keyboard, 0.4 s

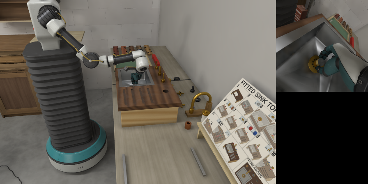R -16 696 1206, -1 100 0, -30 0 95, 29, tips 15 24 124, 24 68 126, 6 69 125, -10 40 66, -21 39 60. Base. Camera 786, 0 54 84, 100 -1 0

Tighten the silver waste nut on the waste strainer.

> f1 s1 e21 x6 thumb 0 -4 0 index 0 1 0 middle 0 -5 0
